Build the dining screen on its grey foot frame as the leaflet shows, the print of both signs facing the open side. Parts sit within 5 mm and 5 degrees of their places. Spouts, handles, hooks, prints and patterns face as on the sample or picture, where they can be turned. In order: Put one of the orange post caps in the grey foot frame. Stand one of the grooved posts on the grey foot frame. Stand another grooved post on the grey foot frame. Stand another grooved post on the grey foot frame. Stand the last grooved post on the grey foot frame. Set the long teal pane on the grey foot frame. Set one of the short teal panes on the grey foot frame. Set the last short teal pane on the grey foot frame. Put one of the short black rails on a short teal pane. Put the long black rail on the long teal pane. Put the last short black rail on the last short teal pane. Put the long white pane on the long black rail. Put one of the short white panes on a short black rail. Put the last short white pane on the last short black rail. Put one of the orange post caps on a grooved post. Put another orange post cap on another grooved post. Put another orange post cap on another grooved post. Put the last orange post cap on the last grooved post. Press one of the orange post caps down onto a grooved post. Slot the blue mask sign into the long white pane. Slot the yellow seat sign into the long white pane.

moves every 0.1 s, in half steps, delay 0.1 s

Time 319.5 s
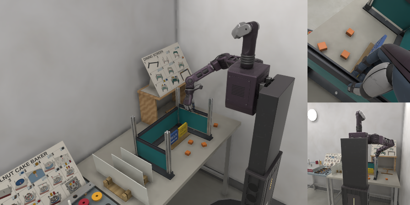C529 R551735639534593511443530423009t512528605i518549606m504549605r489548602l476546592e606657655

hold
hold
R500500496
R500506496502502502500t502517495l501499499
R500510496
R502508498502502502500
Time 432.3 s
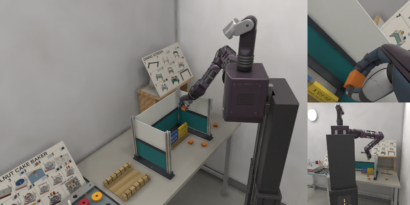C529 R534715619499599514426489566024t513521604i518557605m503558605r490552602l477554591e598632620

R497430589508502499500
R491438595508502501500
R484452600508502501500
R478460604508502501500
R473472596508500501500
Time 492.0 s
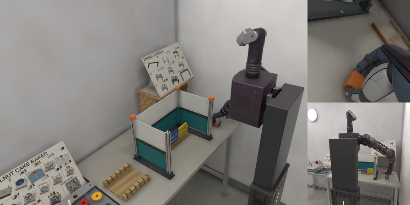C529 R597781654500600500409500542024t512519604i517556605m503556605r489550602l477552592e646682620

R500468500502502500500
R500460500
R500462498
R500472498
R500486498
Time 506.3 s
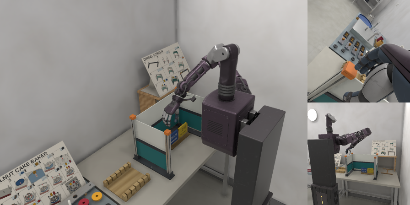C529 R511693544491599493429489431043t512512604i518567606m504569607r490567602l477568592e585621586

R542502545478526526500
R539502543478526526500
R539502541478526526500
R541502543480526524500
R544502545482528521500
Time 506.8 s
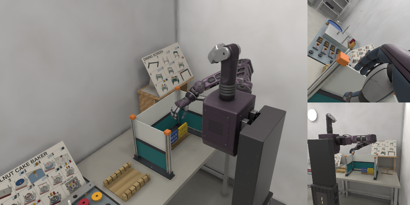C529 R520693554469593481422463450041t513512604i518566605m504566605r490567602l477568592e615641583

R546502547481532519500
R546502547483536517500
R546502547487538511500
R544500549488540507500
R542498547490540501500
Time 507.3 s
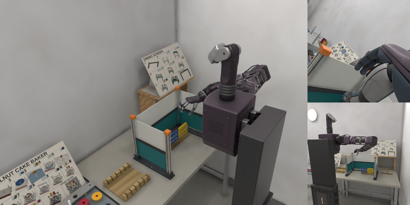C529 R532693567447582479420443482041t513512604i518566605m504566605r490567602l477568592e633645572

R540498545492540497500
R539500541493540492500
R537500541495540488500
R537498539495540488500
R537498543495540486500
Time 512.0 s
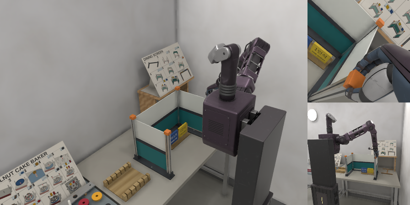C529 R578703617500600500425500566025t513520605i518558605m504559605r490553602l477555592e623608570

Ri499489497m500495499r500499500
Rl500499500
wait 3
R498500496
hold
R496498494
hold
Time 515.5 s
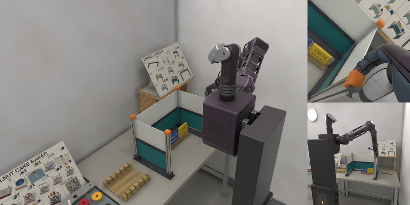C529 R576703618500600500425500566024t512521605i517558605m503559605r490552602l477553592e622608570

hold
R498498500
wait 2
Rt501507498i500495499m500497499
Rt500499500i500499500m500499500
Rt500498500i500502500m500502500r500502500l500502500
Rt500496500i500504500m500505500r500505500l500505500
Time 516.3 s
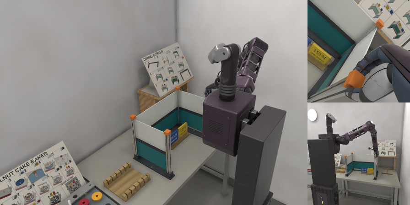C529 R576703619500600500425500566027t512519605i517558606m503559605r490552602l477553592e621608571

R498500498t500492500i500509500m500509500r500512500l500513500
Ri500507500m500506500l500513500
Rt500496500i500504500r500509500
hold
hold
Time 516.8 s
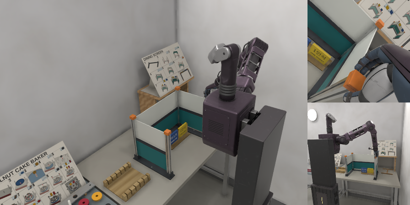C529 R576703619500600500425500566042t512512605i517566606m503567605r490565602l477568592e621608571

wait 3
R498488498
R498474494
R498458478
R497450456
R496462424
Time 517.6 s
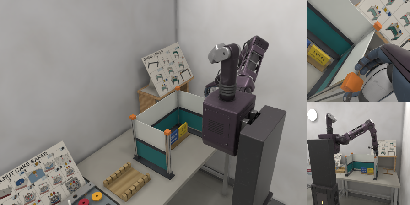C529 R576699618500600500425500566042t512512605i517566606m503567605r490566602l477568592e621604569

R497482402
R496498398
R497500410e530492470
R497500434e516492479
R495500456
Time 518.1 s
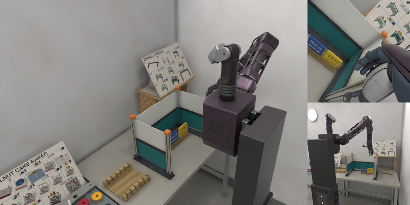C529 R576694597500600500425500566042t512512605i517566606m503567605r490566602l477568592e628598558

R496500478
R497500492
hold
hold
hold
hold
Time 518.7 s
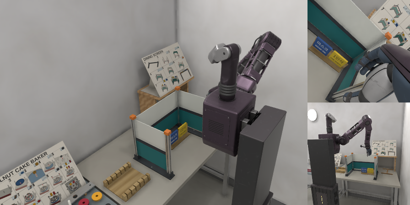C529 R575694591500600500425500566042t512512605i517566606m503567605r490566602l477568592e629598557

R496500500
hold
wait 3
R496502498
R490508503502498502500
R481516508502496504500
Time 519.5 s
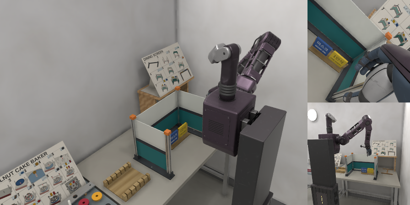C529 R575694591500600500425500566042t512512605i517566606m503567605r490566602l477568592e629598557

R473524514504496506500
R463536519504494506500e511564537
R455546519505494508500e515582541
R447552520505494510500e515598543
R441558517505496510500e511612541
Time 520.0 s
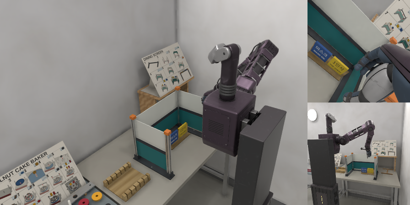C529 R567702596495600503422494563042t512512605i517566606m503567605r490566602l477568592e631610564

R433564515505498510500e503626540
R431572509503500510500e498634532
R428574503501502510500
R425578494499502508500
R427578486494504506500
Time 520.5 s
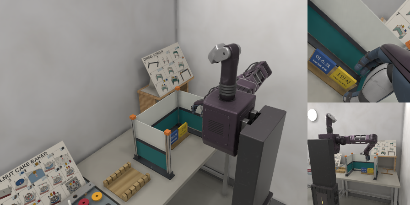C529 R551719599487599505423487562042t512512605i517566606m503567605r490566602l477568592e632641573

R430576477492504505500e467638490
R433576469490504503500e462630481
R439572463488504501500e462620471
R443564458486502499500e459608465
R448558456486502499500e459594463
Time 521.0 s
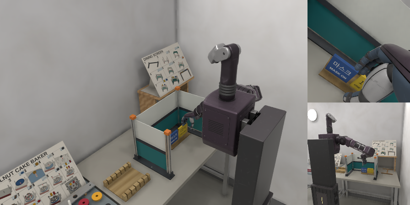C529 R535738592484599497425490566042t512512605i517566606m503567605r490566602l477568592e624674570

R454550455486500499500e463578465
R463540459488500499500e468562468
R471528466490500499500e476544474
R482518477494500498500e483528481
R489510487
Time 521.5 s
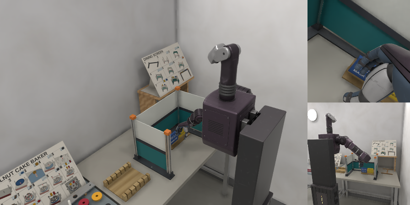C529 R525748583485598486425498566042t512512605i517566606m503567605r490566602l477568592e615692562

hold
R498500498500500500500
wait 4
R502498498
hold
hold
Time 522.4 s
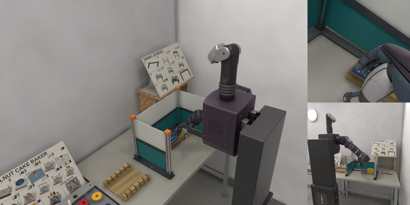C529 R524749582485598485425499566042t512512605i517566606m503567605r490566602l477568592e614694561

hold
R493500513t500506500i500495500m500495500r500495500l500497499
R486500529l500491499
R474500556t500506500i500494500m500495500r500495500l500496500
R464500577t500505500i500494500m500495500r500495500l500495500
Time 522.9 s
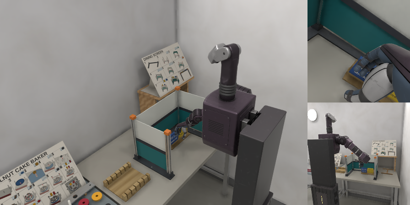C529 R523749586486598485425499566033t512517605i517562606m503562605r490562602l477562591e613694562

R457498594t500503500i500498500m500499500
R459498591t501513497i500493498m500496499
R467498571t501505499i500496499m500498500
R479498544t501512497i500493498m500496499
R489498519t500495501i500503501m500499500
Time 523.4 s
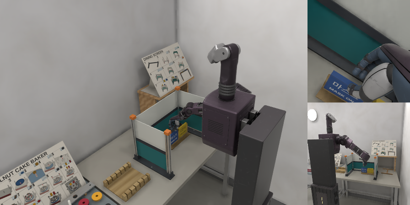C529 R515749606486598485425499566017t513527603i517554604m503558605r490558602l477559592e599692569

hold
Rt499492502i500504501
hold
hold
R502506498
R502516498
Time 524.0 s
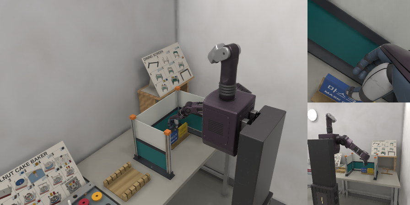C529 R514749608485598485425499566023t513521605i517557605m503557605r490558602l477559592e597692570

R502530498
R502538498
R502536498
R500532498
R500526498
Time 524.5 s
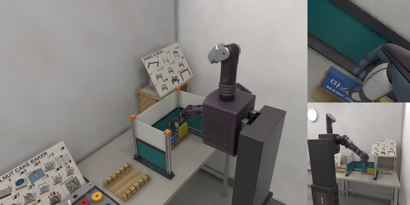C529 R514756608486598485425499566023t513521605i517557605m503557605r490558602l477559592e595694568

R500520498
R500510498
hold
hold
hold
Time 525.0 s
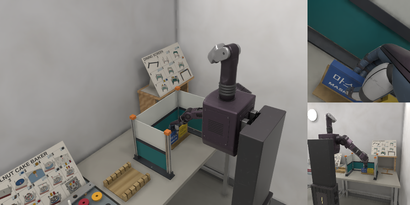C529 R514761608486598485425499566023t513521605i517557605m503557605r490558602l477559592e593695567

Rt500507500i500496500m500496500r500495500l500495500
hold
Rt500506500i500495500m500496500r500494500l500495500
Rt500506499i500495500m500496500r500494500l500495500
Rt500505500i500495500m500496500r500494500l500495500
Rt500505500i500495500m500496500r500494500l500495500
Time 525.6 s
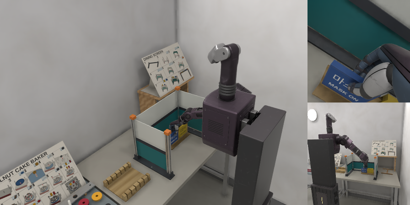C529 R514761608485598485425499566010t513529605i517551605m503551605r490550603l476552592e593695567

Rt500499500i500500499m500495500r500499499l500495500
Rt501506498i500497499m500500499r500497499
Rt501513495i500495498m500499499
Rt502518493i500492497m500498498l501499500
Rr500496499
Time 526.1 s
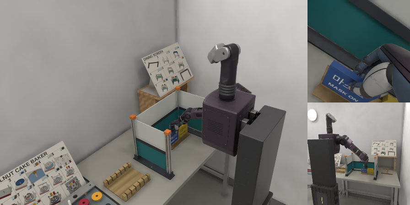C529 R514760608486598485425499566007t513530605i518549605m503550605r489549603l476548592e593695567

Rt501515494r500496498l501498499
Rm500497499
Rt501515495
Rl500499500
R500496498
R500488498
R500476498500498500500
R500456498500496500500
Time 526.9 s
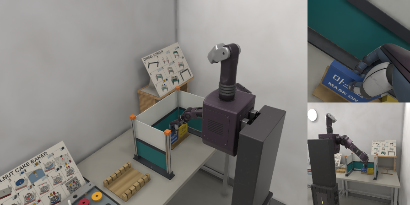C529 R514759608486598485425499566007t513530605i518549605m503549605r489549603l476548592e593695568

R500440498500492500500
R500432496500492500500
R500434498500492500500
R500446498500492500500
R498460498
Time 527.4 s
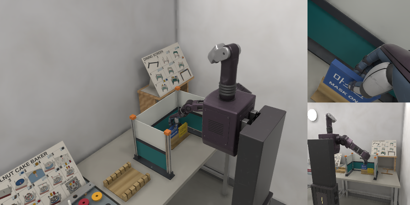C529 R514745608487598484421499561006t513530605i518550605m503549605r489548602l477547592e598690571

hold
R500492496
hold
hold
hold
R498488500
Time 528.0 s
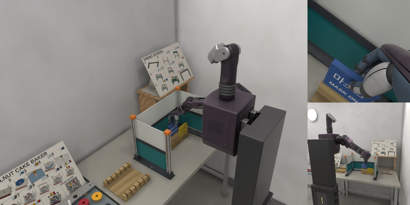C529 R514742607487598484420499560006t513530605i518550605m503549605r489548602l477547592e599688573

R498474502t500515494i499491497r501498499l500499500
R499448508
R499426512498498500500
R499406516498498498500
R499398518498500498500
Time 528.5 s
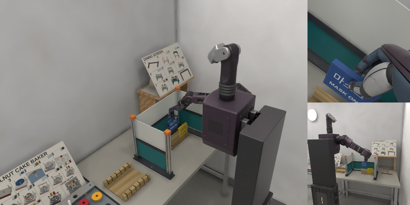C529 R514733609487598484420499560006t513531604i518550605m503549605r490548602l477547592e600684575

R498392522498500498500
R498392526t499514495i499490497r500499500l501499500
R497396534498500498500
R498402546496500498500
R497414562
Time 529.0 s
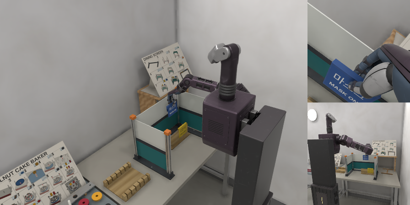C529 R514705617488598482420502559006t513530604i517550605m503549605r490548602l477546592e598674581

R496428575
R494450583498500498500
R496472579
R497488560
R497496538t499514495r500498499l499499500
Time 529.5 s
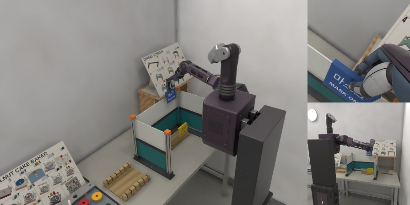C529 R513692636489597479419504559006t513530604i517550605m503549605r490548602l477546592e585665586

R499498516
hold
R502498498
hold
hold
R494506500
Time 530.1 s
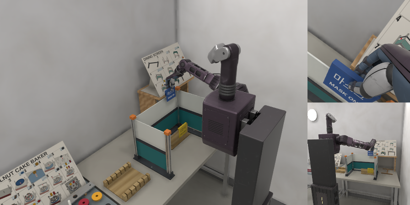C529 R513692639490597479419504559006t513530604i517550605m503549605r489547602l476546592e580663586

R488514505500498502500
R485518509500496504500
R485518509
R488514507
R490510505
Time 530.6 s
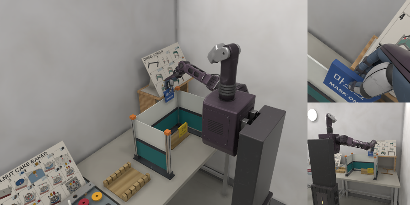C529 R511696642488597479418503558006t513530604i517550605m503549605r489547602l476546592e575663586

R496504500502500500500
Rt498514495i500490496r500499500l501500499
hold
hold
hold
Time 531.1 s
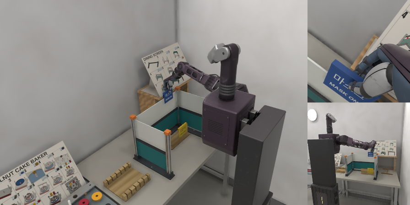C529 R510697643488597480418502558006t512530605i517549605m503549605r489548602l476546592e573662586

hold
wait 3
R502500494
R502504494
R502508496
R500510496500502502500
